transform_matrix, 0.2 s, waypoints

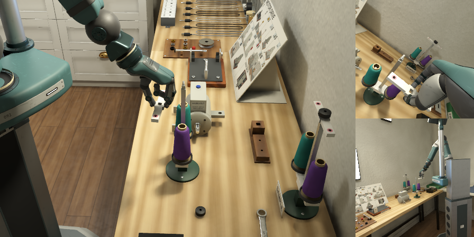R 409 232 294, -3 6 -100, 90 44 0, 10, tips 15 30 124, 15 64 125, 7 45 63. Base. Camera 914 -401 848, -46 65 -60, 81 58 0
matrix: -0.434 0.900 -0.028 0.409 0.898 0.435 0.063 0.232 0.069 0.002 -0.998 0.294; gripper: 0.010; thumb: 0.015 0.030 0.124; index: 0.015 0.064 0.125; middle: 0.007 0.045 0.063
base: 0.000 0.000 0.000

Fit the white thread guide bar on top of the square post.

matrix: -0.477 0.878 -0.037 0.413 0.876 0.478 0.068 0.263 0.077 0.000 -0.997 0.331; gripper: 0.000; thumb: 0.015 0.039 0.121; index: 0.016 0.056 0.122
